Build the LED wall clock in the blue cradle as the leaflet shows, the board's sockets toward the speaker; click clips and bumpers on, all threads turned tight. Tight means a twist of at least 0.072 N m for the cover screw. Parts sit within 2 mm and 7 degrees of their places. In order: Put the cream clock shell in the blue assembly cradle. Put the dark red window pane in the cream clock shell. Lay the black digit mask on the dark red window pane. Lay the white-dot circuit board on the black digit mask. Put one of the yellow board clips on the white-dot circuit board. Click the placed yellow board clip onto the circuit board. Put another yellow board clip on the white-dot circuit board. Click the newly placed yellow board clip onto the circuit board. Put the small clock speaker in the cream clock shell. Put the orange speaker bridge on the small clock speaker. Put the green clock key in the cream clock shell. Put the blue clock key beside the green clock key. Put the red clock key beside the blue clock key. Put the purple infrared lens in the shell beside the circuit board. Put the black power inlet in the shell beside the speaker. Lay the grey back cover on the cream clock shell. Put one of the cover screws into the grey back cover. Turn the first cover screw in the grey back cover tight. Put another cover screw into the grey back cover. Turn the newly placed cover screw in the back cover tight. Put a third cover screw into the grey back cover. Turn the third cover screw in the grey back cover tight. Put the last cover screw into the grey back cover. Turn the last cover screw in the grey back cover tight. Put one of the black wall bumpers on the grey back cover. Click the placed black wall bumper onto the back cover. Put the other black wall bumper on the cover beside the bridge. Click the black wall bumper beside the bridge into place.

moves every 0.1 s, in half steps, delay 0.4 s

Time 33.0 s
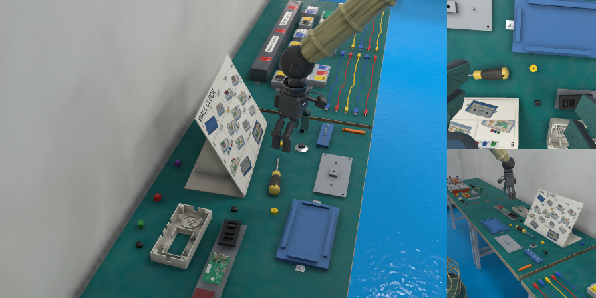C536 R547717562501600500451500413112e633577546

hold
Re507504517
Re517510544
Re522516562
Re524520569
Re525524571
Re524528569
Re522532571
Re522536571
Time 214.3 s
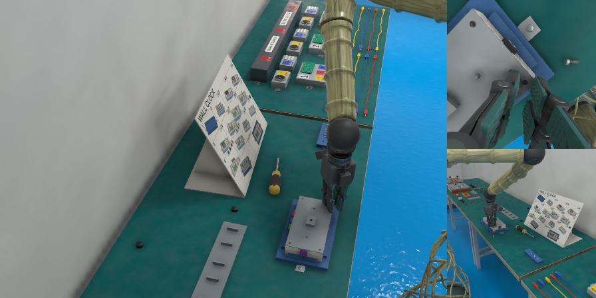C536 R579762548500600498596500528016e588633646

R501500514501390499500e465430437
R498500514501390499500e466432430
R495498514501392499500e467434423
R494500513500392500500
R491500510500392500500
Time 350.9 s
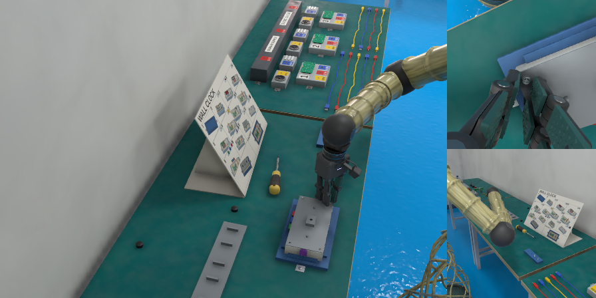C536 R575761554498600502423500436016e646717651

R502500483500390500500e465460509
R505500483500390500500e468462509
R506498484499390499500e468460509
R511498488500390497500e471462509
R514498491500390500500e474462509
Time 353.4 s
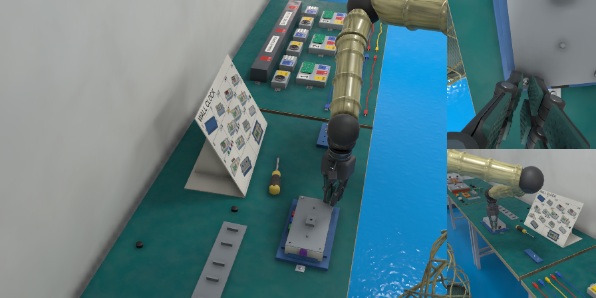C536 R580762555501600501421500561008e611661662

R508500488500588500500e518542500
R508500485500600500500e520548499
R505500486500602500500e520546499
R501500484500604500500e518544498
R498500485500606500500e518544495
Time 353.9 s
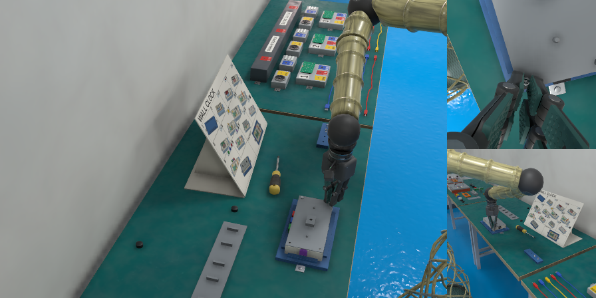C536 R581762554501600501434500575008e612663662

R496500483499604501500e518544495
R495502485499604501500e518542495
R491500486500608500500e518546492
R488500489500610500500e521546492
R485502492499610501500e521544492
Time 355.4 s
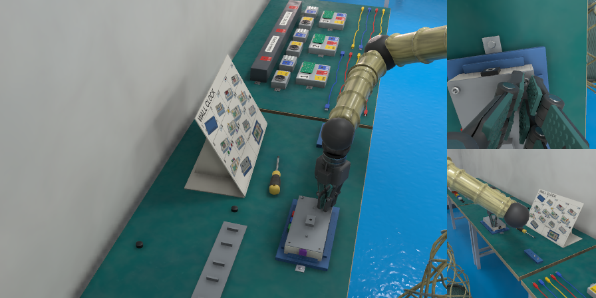C536 R575762548499600499567500426008e628698657

R504502517500610503500e540540488
R508502515501610501500e540542485
R511502512501610501500e540544482
R512502511501610501500e541544478
R516502509500610500500e544546475
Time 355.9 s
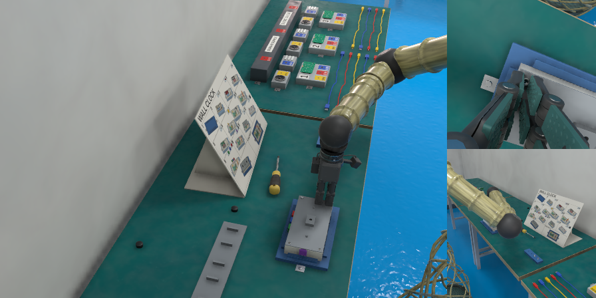C536 R573762552499600500480499402008e638709655

R517502505500610500500e545550470
R517502502501608499500e543552464
R517502499501600499500e540550461
R514502499501584499500e535544464
R508502500501546499500
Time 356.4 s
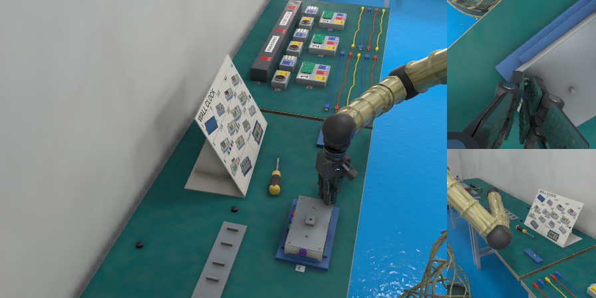C536 R577762555499600501403500478008e649721649

R504502501
hold
hold
R503502503503500500510
R503502503503500500508
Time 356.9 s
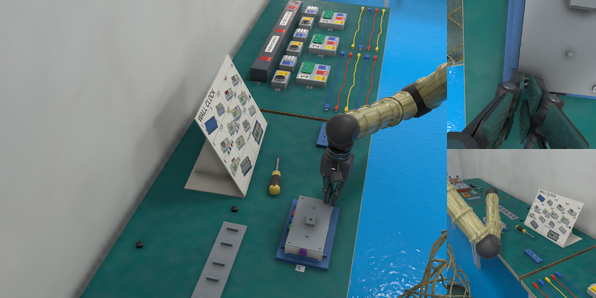C536 R579761555501600501411500546008e658732641

R501502501501498499500
hold
R499502499501486499500
R492500500500452500500e479476521
R486500501500418500500e464458535
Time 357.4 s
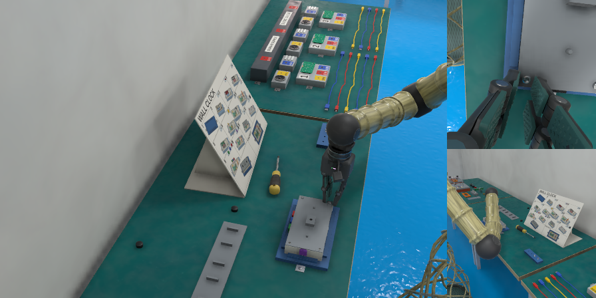C536 R580761555500600502411500546016e659732641

R484498499501398499500e455448538
R483498498501390499500e454446537
R484500494500390500500e455448532
R484500491500390500500e458452527
R487500488499390499500e460456521
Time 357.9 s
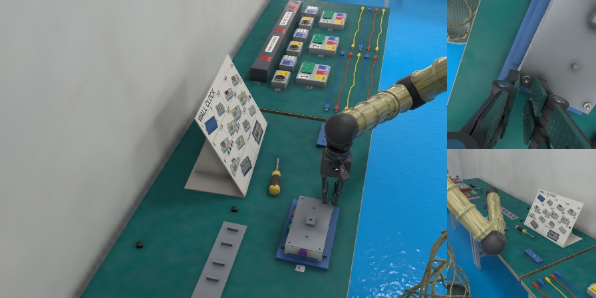C536 R578761555500600502401500515016e654727645

R491500486499390499500e461456519
R495498485500390500500e461458516
R496498483500390500500e462460512
R499498483500390500500e464460511
R502500483500390500500e467460510
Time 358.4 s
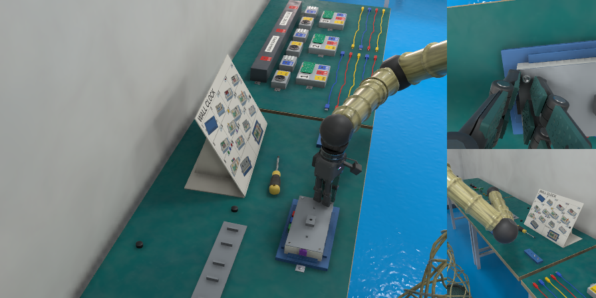C536 R574761553498600501445500416016e642714653

R506500484500390500500e468462509
R509498487500392500500e471462509
R511498488500392500500e471460509
R514498491501390499500e472460507
R514500494501390499500e474460509
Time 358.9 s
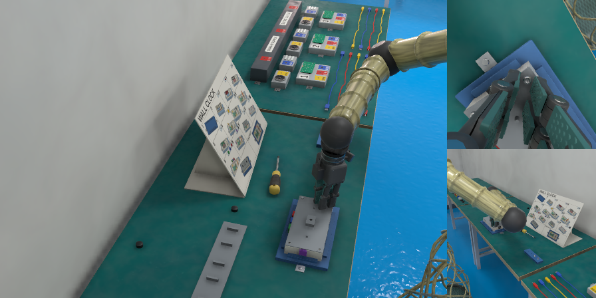C536 R574761549498600499544500410016e632703656

R514500496499390499500e476460508
R516498501499390499500e479458511
R516498503500390500500e481458510
R515500508500390500500e482456508
R513500509501392499500e482456508
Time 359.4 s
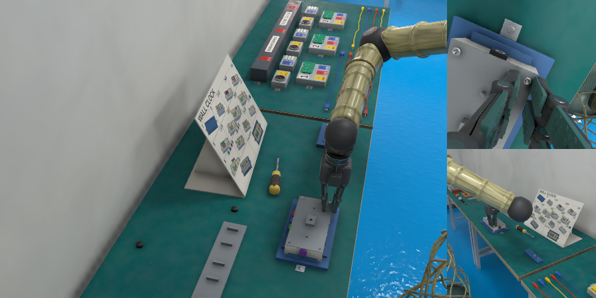C536 R577761547499600498600500493016e624692658

R511498512501394499500e482456508
R508498512500394500500e482454508
R504500514500394500500e483456507
R499500516500396500500e483456504
R498498514501396499500e482458502
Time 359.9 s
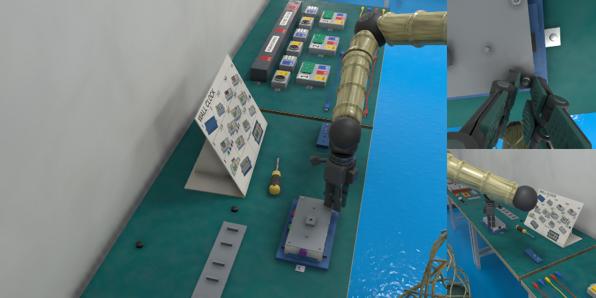C536 R581761549502600499558500582016e619680661

R495498514501396499500e480456501
R492502512500400500500e480458498
R491502510500408500484e480462495
R495502506500442500500e487476496
R499502501500478500500e494492498
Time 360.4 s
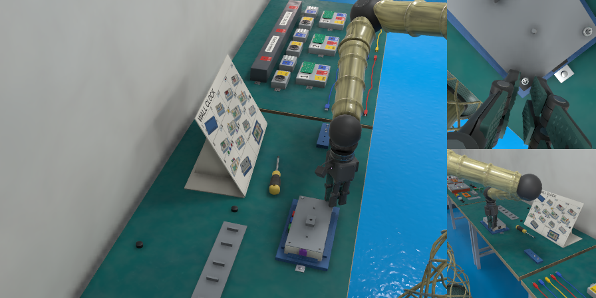C536 R582761553502600501463500593016e614668662

hold
R501500499501504499500
R504500496500536500500e508518500
R508500491500574500500e517534502
R508502488500596500500e520542502
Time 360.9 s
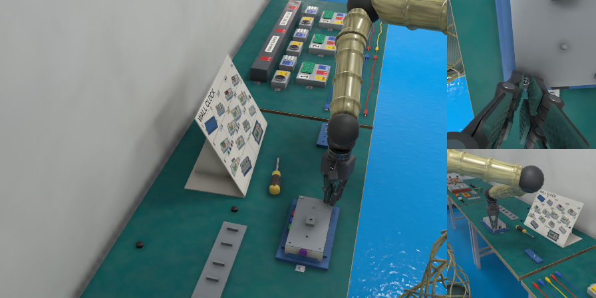C536 R580762555501600501420500560008e610660662

R506502484500602500500e520546502
R503502484500604500500e520546499
R502502483500604500500e518546498
R498502485499604501500e520546496
R495502485497604500500e522546496
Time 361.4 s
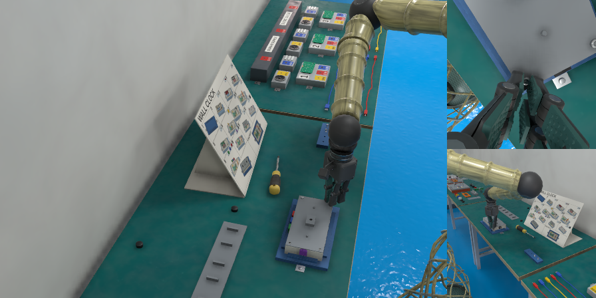C536 R582762553502600501464500593008e613666662

R491502486497606500500e519542493
R488502487500608500500e518544492
R487502488500610500500e519546490
R485502492499610501500e522546490
R484502497499610501500e524544492
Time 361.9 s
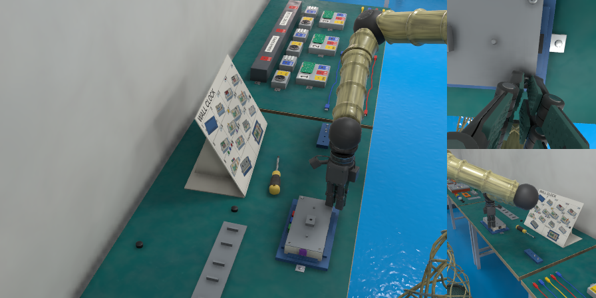C536 R581762549502600499558500581008e618678661

R484502499499610501500e524542492
R485502502499610501500e526540491
R485502505500610500500e526540491
R486502509500610500500e529540491
R488502511499608501500e532540491
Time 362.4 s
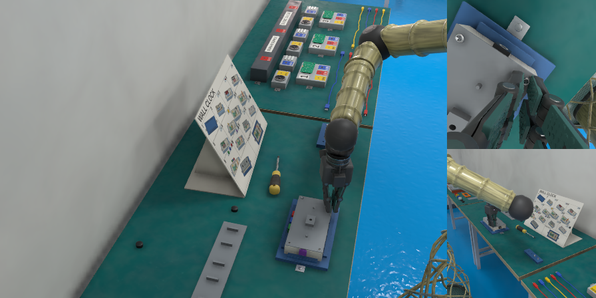C536 R577762547500600498600500491008e623690659

R491502513500608503500e534540492
R495502514500610503500e535540491
R497502516501610501500e538540491
R501502517501610501500e538540488
R505502515501610501500e540542488
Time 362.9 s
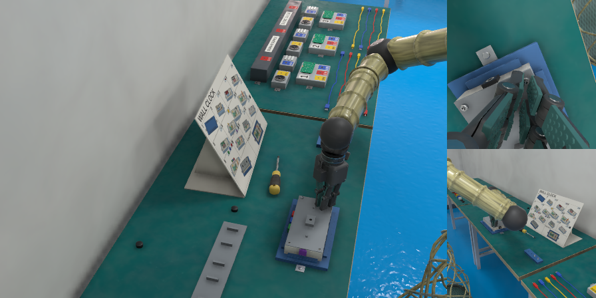C536 R574762549499600499543500410008e631701656

R508502515501610501500e540542485
R511502512501610501500e541544481
R513502509501610501500e541546478
R516502506501610501500e542548473
R517502505501610501500e545550468
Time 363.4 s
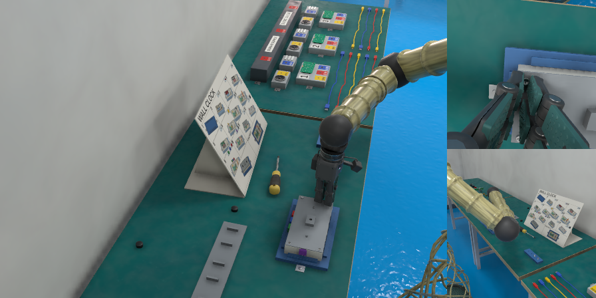C536 R574762553499600501444500417008e641712653

R517502502500606500500e543550464
R517502499501598499500e539550460
R511502499501570499500e526538467
R506502500501530499500
hold
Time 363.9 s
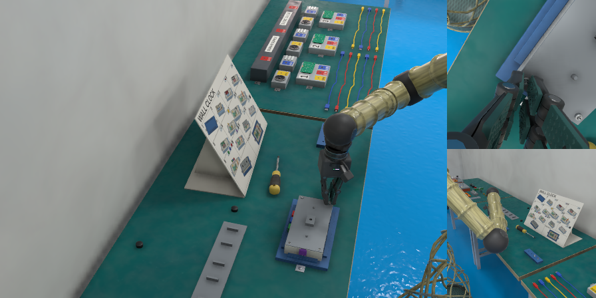C536 R577761555499600501400500496008e652724647

R501502501501500499500
hold
R501502501501498499510
R501502501501498499508
hold
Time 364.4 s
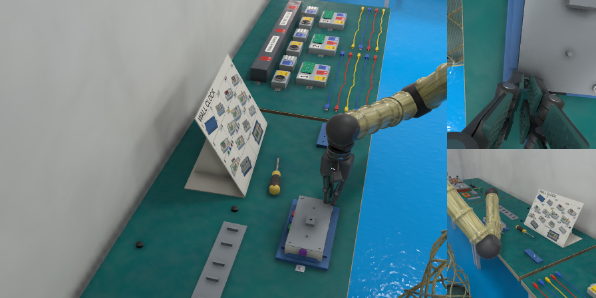C536 R579761555501600501411500546008e658732641

hold
hold
R496502502501474501500
R490500502501436501500e472466529
R485498502501410499500e461454535
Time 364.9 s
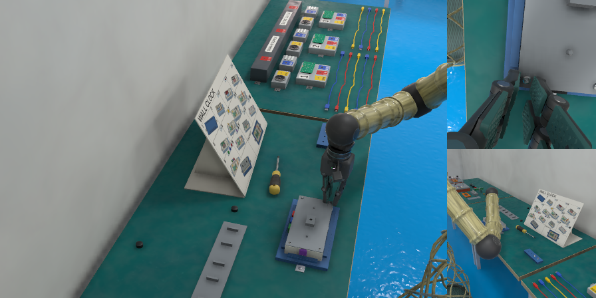C536 R580761555501600501411500546016e658732641

R484498499501396499500e455448535
R484500497500390500500e457448534
R484500494500392500500e456450531
R487500491500392500500e456452525
R488498489501392499500e459456519
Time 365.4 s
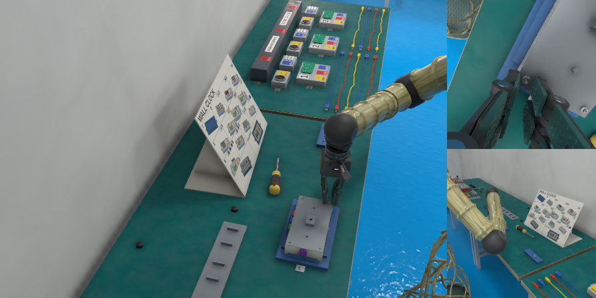C536 R577761556500600502400500498016e653726646

R491498486500392497500e461458516
R493500483499392499500e461458514
R496500483500392500500e464460513
R502498483500392500500e467462510
R503498484500392500500e468462509
